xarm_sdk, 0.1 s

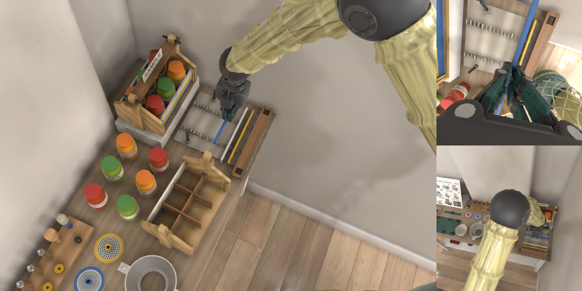R 710 -409 962, 0 0 -100, -100 -4 0, 5. Camera 497 171 2003, 17 -40 -90, -89 -46 4
arm.set_servo_cartesian([709.7, -409.2, 961.7, -179.7, -0.1, -87.8])
arm.set_gripper_position(38)

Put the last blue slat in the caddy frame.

arm.set_servo_cartesian([702.4, -380.3, 1006.4, -179.9, 0.4, -88.8])
arm.set_gripper_position(0)
